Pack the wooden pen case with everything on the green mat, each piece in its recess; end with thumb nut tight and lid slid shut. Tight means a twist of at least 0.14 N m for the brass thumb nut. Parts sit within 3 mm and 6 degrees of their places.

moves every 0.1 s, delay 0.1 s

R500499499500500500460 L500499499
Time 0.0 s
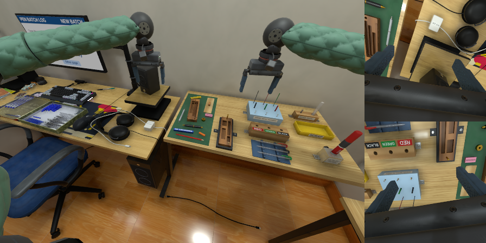C542 R580577388500600500401500512110e672537302 L462574405500600500401500512110e353535342

R493499502500494500460 L495499499
R482501508500484500460 L487499500
R473503513500475500460 L481498501
R468506515500470500460 L480499502
R467508516501469500474e474505532 L481499502
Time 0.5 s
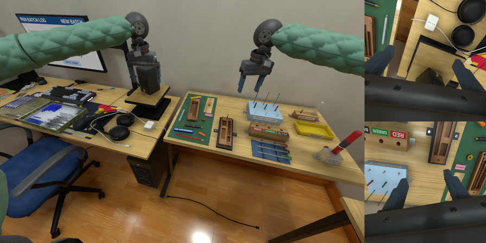C542 R570579393500600499402500479046e665539312 L455574406500600500401500512110e349536339

R467509516501468500500e473503531 L481499501
R469511515500468500500 L486498500
R470513515500468500500 L494498499
R472517515501469500500
R472520514501468500500
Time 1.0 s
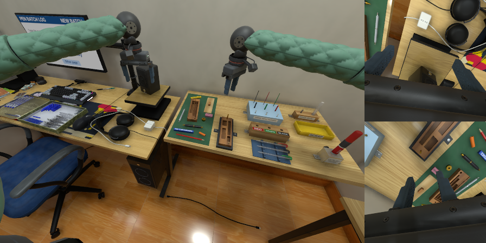C542 R553586402500600500431500428040e653542325 L450574406500600500401500512110e346537336

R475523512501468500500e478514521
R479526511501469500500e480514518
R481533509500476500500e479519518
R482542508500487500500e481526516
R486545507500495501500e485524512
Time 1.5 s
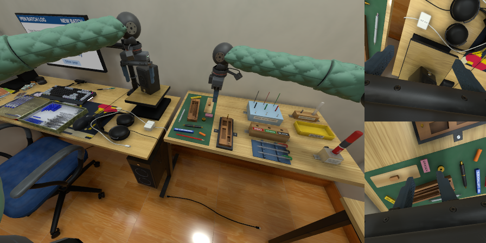C542 R541604408501600500471500404040e643550334 L450574406500600500401500512110e346536335

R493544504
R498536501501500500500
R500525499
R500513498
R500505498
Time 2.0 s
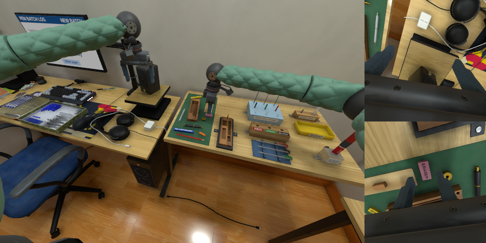C542 R538621409500600500472500404040e641558335 L450574406500600500401500512110e346536335

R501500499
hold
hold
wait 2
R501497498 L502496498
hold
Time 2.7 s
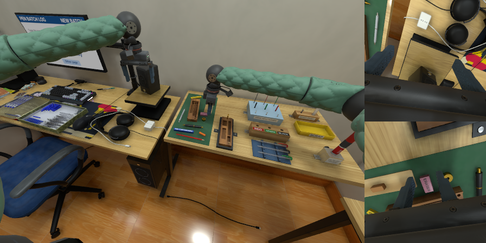C542 R538622409500600500472500404040e641558335 L450574406500600500401500512110e347536335

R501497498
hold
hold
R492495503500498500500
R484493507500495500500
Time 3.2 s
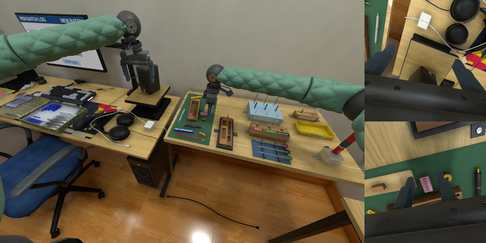C542 R537621409500600500473500404040e640558336 L450574406500600500401500512110e346536336

R482498507500495500500
R488505505500496500500
R494505502 L502498498
hold
hold
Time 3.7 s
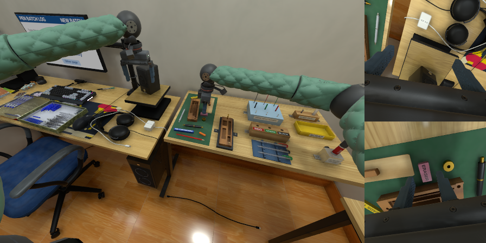C542 R532622412500600500479500402040e635559339 L450574406500600500401500512110e347536335

hold
R500504499
R500510499
R501512499e496508502
R501512499e496507502
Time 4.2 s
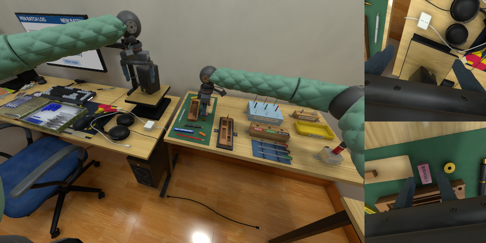C542 R532625412500600500479500402040e635560339 L450574406500600500401500512110e347536335

R501508499
R501505498
hold
hold
hold
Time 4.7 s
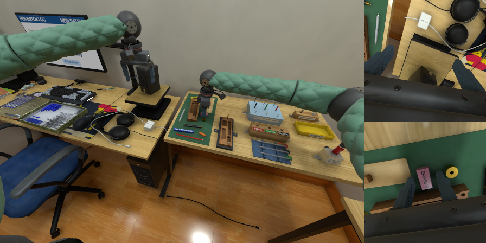C542 R532628412500600500479500402040e635562339 L450574406500600500401500512110e347536335

R501498499500500500477
hold
hold
hold
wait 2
R501494499500497501500
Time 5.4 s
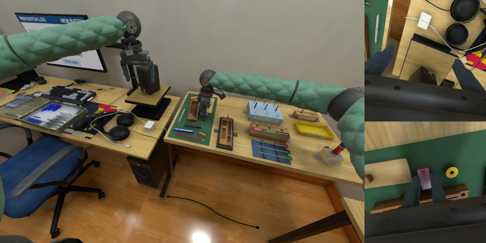C542 R532628412500600500479500402020e635562339 L450574406500600500401500512110e347536336

R502484498500492501500
R505478495500485500500
R509478490500477500500
R513482486500472500500e509492494
R517486484500471500500e513494491
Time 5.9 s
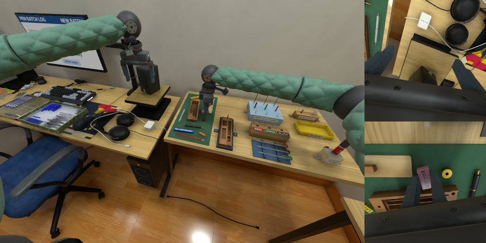C542 R534621409500600500506500400020e640557336 L450574406500600500401500512110e347536335

R518491483500471500500e514497490
R519496481500470500500e516501488 Le504503504
R519496482500471500500
R519498481500471500500
R519500481500470500500
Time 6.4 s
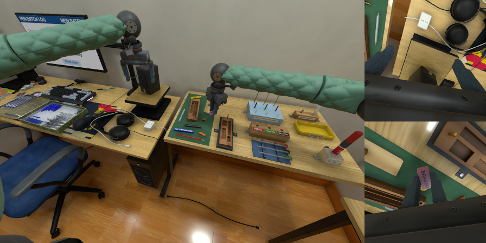C542 R544618400500600500557500418020e650556328 L450574406500600500401500512110e347536335

R519499481500471500500
R519500481500471500500e515500486
R519501481500471500500
R517503484500474500500
R512506488500481500500
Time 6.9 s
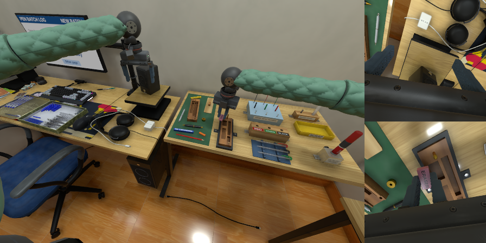C542 R554618391500600500592500460020e659556319 L450574406500600500401500512110e346536336

R507506493500489500500
hold
hold
hold
R501499499
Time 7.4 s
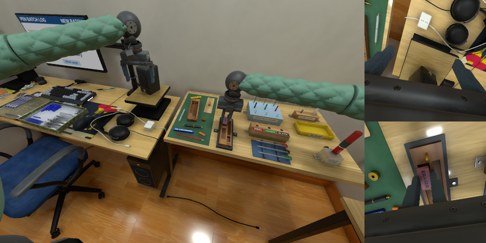C542 R556620389500600500596500473020e661556318 L450574406500600500401500512110e346536336

hold
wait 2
R501504499
R501509499
R501509499
R500505500
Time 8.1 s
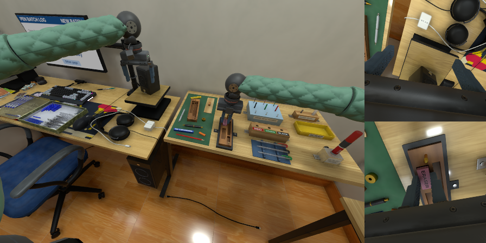C542 R556624389500600500596500473020e661558318 L450574406500600500401500512110e346536336

R500502499
hold
hold
R501499499
R501499499500500500517
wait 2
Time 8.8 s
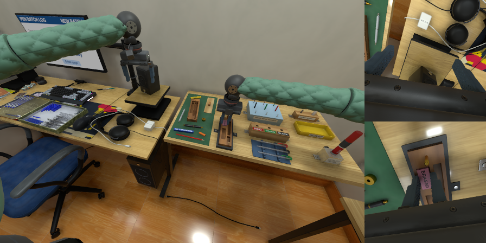C542 R556625389500600500596500473020e661559318 L450574406500600500401500512110e346536336

hold
R501497499
R501487499
R500475501500501500500e497489504
R495468509500504500500
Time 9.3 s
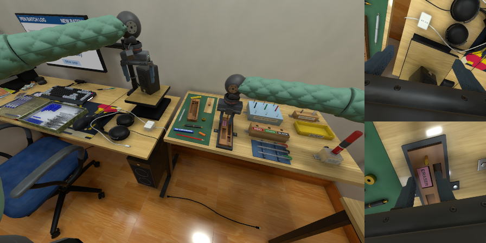C542 R556621389500600500596500473037e661556318 L450574406500600500401500512110e346536336

R490469519500508500500
R485479531500513500500
R481490540500516500500
R479497543500518500500e464500532
R478498544500519500500e462501532
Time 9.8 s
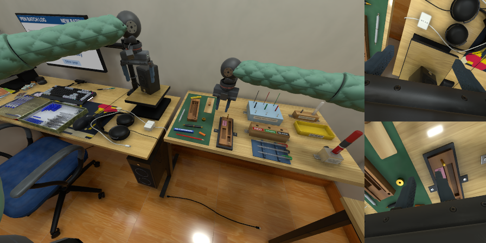C542 R549611404500600500588500453037e649552330 L450574406500600500401500512110e346536336

R479498543501518500500e460502531
R480499542501518500500e461504528
R480498543501518500500e458504528
R479498544501518500500e455505528
R479499544501518500500e454505526
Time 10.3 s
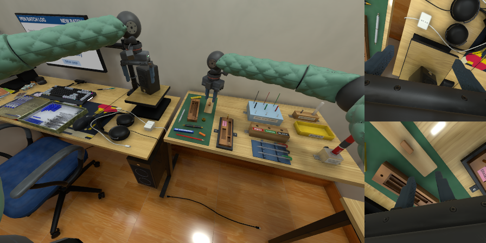C542 R538611428500600499567499426037e629552343 L450574406500600500401500512110e347536335

R480500543501518500500e451505526
R480502543501518500500e449505524
R481506541501518500500
R484514536501517500500
R486522529501516500500
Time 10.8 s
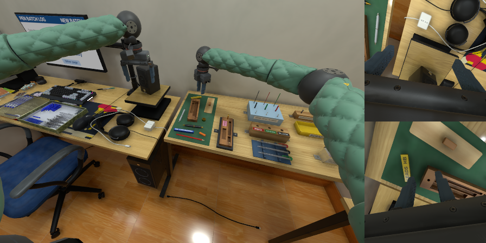C542 R526613451500600499539499408037e606554354 L450574406500600500401500512110e347536335

R492523518501512500500
R498518507501507500500
R502509501501503500500
R501502499
R500498499501500500500
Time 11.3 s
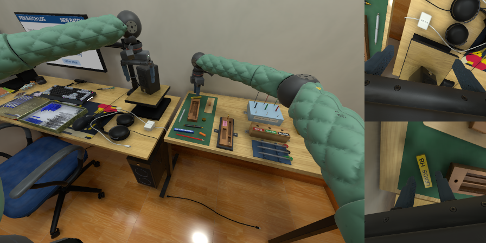C542 R523622457500600499525499403037e599558355 L451574405500600500401500512110e347536335

hold
R501499499
R501504499
R501509498500499500500
R501512498
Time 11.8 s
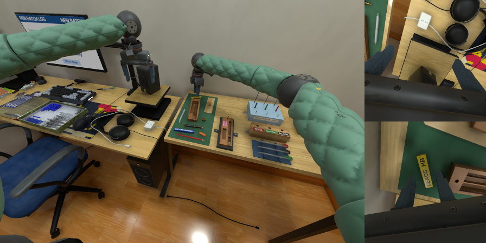C542 R523624458500600500525500403037e599560355 L450574406500600500401500512110e347536335

R501511499e488507503
R501508499e488506503
R500503499
R500500499
hold
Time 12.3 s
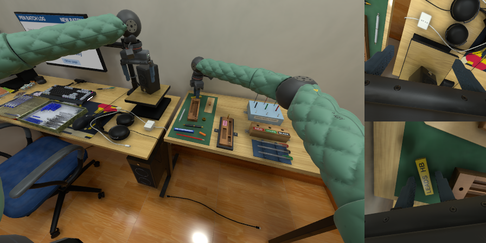C542 R523628458500600500525500403037e599560355 L450573406500600500401500512110e347536335

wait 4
R500498498
hold
hold
hold
R501498499500500500477
hold
hold
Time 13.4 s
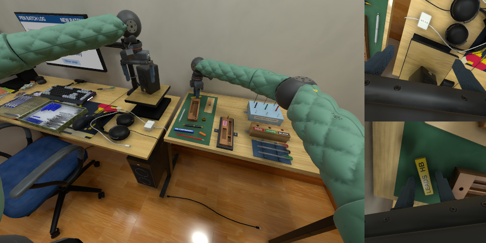C542 R523629458500600500525500403037e599560355 L450574406500600500401500512110e347536335

hold
hold
hold
R501492497500499500500
R502480494500496500500
R505473484501492500500
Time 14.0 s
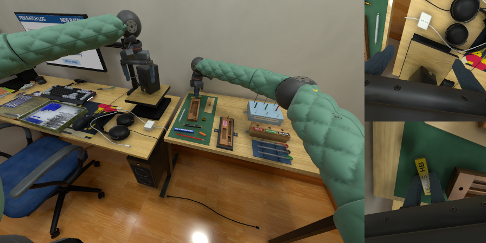C542 R523627457500600500527500404016e600559355 L450574406500600500401500512110e347536335

R511473469500488500500
R515481457500485500500e534494488
R517488450500484501500e540496484
R516495448499484501500
R517499447499483500500
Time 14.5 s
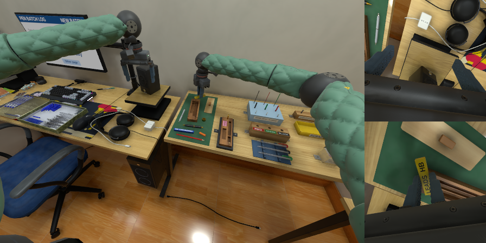C542 R529616438500600501550501413016e622554347 L450573406500600500401500512110e347536335

R516499449499483500500
R517500447499483500500e533503480
R516499447499483500500e532501479
R516499446499483500500e530501479
R517501447499484500500e528504479
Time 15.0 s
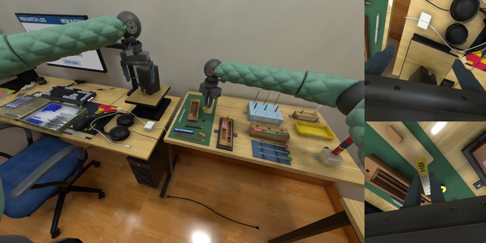C542 R538618411500600501574501433016e642555335 L450574406500600500401500512110e347536335

R517499448499483500500
R516499449499483500500
R516500447499483500500
R516501448499484500500e525501476
R515502452499485500500
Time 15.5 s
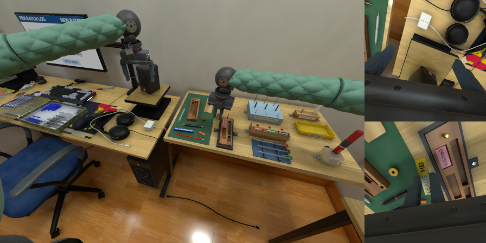C542 R546617383500600500591500458016e658554321 L450573406500600500401500512110e347536336

R512503463500488500500
R508508476500493500500
R504507487499496500500
R502503495
hold
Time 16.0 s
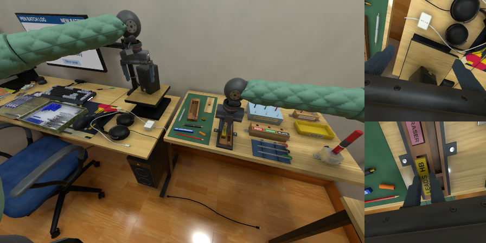C542 R551620370500600500596500473016e664555315 L450573406500600500401500512110e346536336

hold
hold
R501504499
R501509499
R501509499
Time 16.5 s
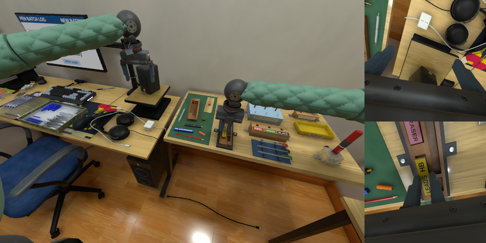C542 R551622370500600500596500473016e664556315 L450573406500600500401500512110e346536336

R501506499
hold
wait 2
R500499499500500500515
hold
hold
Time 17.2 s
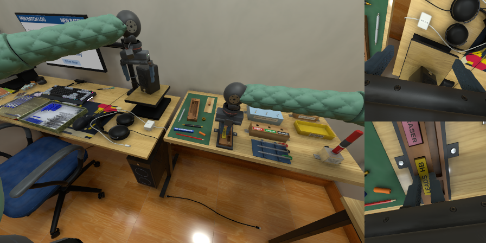C542 R551624370500600500596500473016e664557315 L450573406500600500401500512110e346536336

hold
hold
hold
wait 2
R499493499501499500500
R497482499501496500500
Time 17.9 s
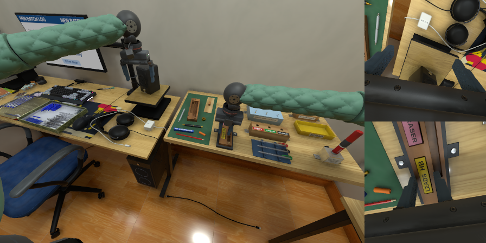C542 R551624369500600500596500473031e664557315 L450573406500600500401500512110e346536336

R491479500500488500500
R482486501500477500500e486494516
R475492502500469500500e481497521
R473496502500467500500e480497522
R474499501500467500500
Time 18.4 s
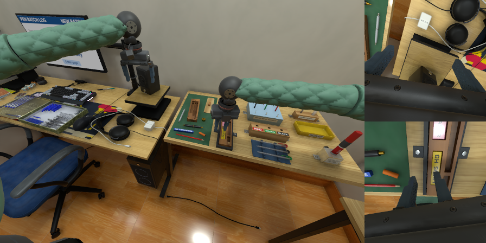C542 R542617370500600500599500510031e657554322 L450574406500600500401500512110e347536336

R475498502500467500500
R475499501500467500500
R475502501500467500500
R477506501500470500500
R483510501500476500500e484507513
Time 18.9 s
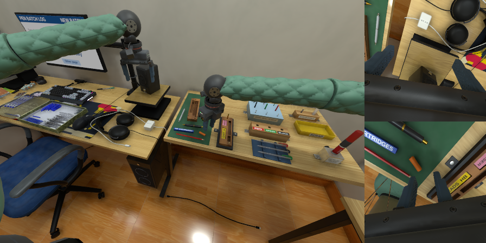C542 R528618372500600500575500566031e646554332 L450573406500600500401500512110e347536336

R491509500500484501500e491505507
hold
R501501498500498500500
hold
hold
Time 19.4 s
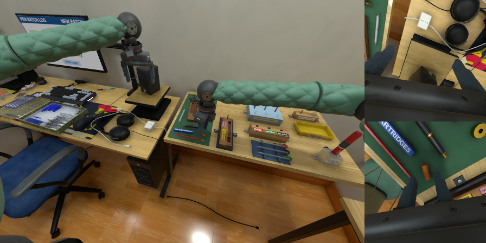C542 R525622372500600500560500580031e644556333 L450574406500600500401500512110e347536336

R501505500
R502511500
R502514500
R501513500
R501509499
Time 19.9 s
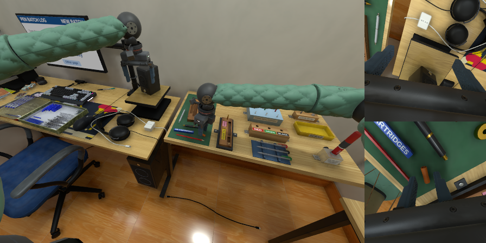C542 R525627372500600500560500580031e644559333 L450575406500600500401500512110e347536336

R501505498
hold
hold
hold
R500499500501500500478
hold
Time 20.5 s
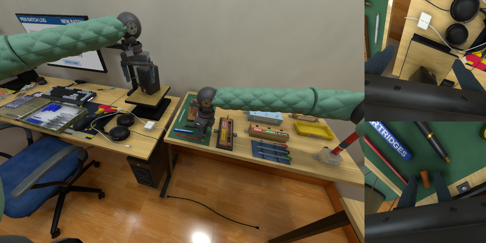C542 R525630372500600500561500580031e644560333 L450575406500600500401500512110e347536336

R501498499
hold
R502492498499503500500
R503481498499509499500
R509474496498518499500
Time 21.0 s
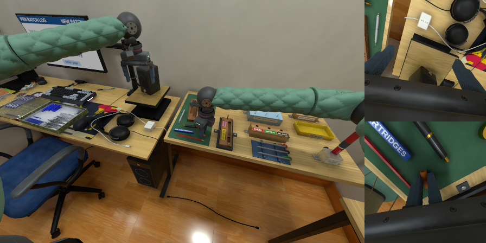C542 R526628372501600500563500577010e644558333 L450575406500600500401500512110e347536336

R518474492497527498500e509488493
R526480489496531497500e516489488
R530486487496533497500
R532493486496532498500
R534497486495533499500
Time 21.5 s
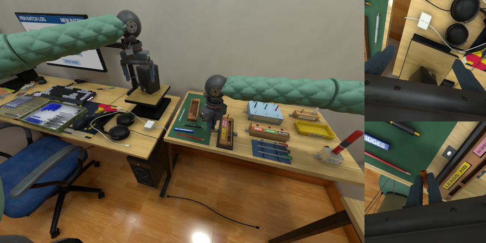C542 R537616368503600493594500535010e655552324 L450573406500600500401500512110e347536336

R533500486495533500500
R532501486495532500500e524502474
R527503488496528500500e521504476
R519506491497520500500e513507484
R512507494498512500500e507506491
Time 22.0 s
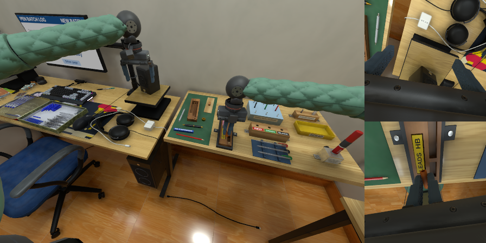C542 R553618361497599484598500479010e667555311 L450574406500600500401500512110e346536336

R505503498
hold
hold
hold
R500504499
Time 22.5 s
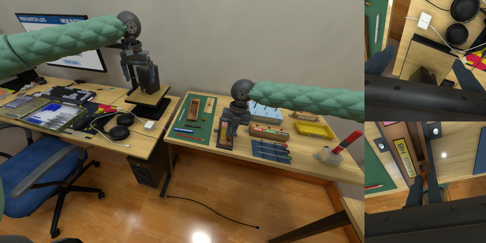C542 R555620361496599483596500473010e668555310 L450574406500600500401500512110e346536336

R500509499
R500509499
R500505499
R501502500
R501501501
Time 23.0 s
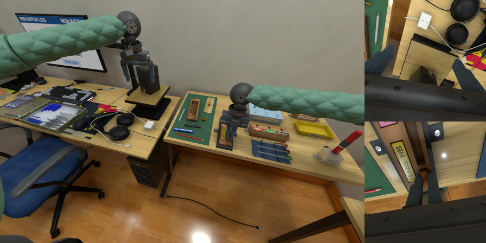C542 R555623361496599483596500473010e668557310 L450574406500600500401500512110e346536336

hold
hold
hold
R501498499500500500521
hold
hold
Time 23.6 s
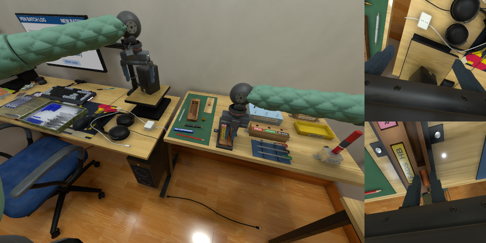C542 R555624361496599483596500473031e668557310 L450574406500600500401500512110e346536336

R500499499
R498493500500501500500
R496483501501503500500
R487480503502510500500
R473486507502521500500
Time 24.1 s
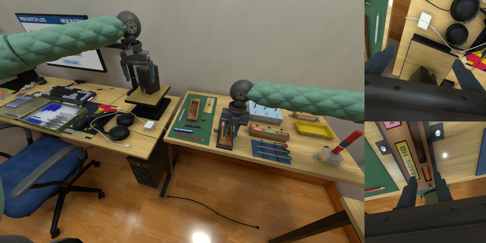C542 R552619362495599485594500467031e667555311 L450574406500600500401500512110e346536336

R463492511503528499500e476496528
R459496512503531498500
R460497512503530498500
R460498511503531498500
R462498511502531498500
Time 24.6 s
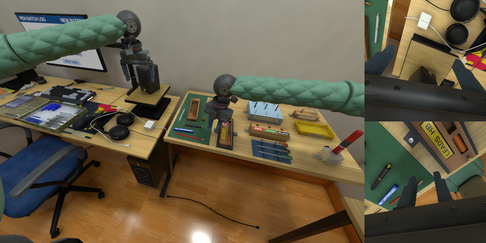C542 R531616368492600494563500422031e653553326 L450573406500600500401500512110e347536336

R463499511502530497500e465498530
R461500511502531497500e461498531
R460500511502531497500e459499530
R464502510501530497500e462501526
R466503510501529497500e462501524
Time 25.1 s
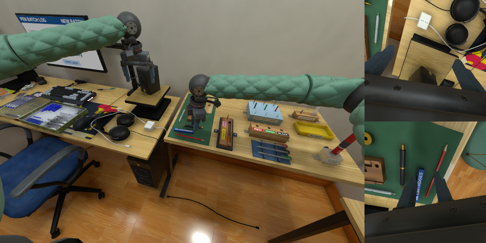C542 R511618375497600500511500401031e634552341 L450574406500600500401500512110e347536336

R471505508500525498500
R481507505500517498500
R491507502500510499500
R498503500
hold
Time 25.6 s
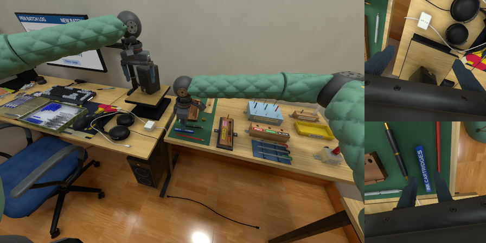C542 R502621377500600500483500402031e623553346 L450574406500600500401500512110e347536336

hold
hold
R500499499500500500490
hold
hold
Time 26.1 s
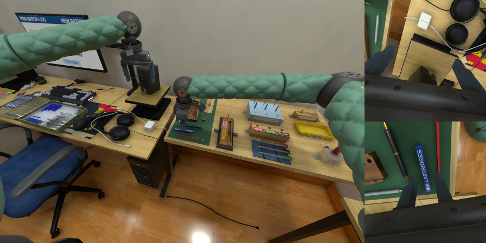C542 R501621377500600500483500401021e623553347 L450574406500600500401500512110e347536336

hold
R501501499
R502507500500501500500
R502512500500502500500
R502513499
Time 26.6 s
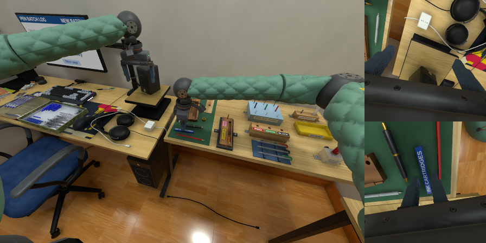C542 R502625378500600500481500402021e623555347 L450574406500600500401500512110e347536336

R501510499
R501505499
R500502499
hold
hold
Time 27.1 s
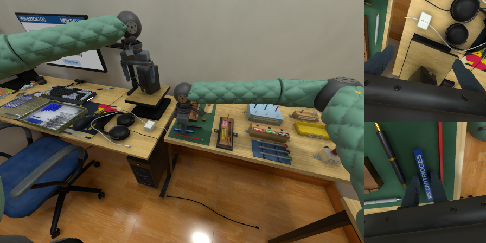C542 R502628378500600500481500402021e623557347 L450574406500600500401500512110e347536336

hold
R501499499501500500488
hold
R501498499
hold
hold
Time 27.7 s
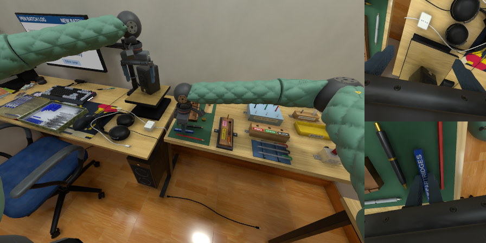C542 R502628378500600501481501402011e623557346 L450574406500600500401500512110e347536336

hold
R502493499500497500500
R504482499500493500500
R514475499500486500500e510488495
R528476499500477500500e521486488
R539482500500471500500
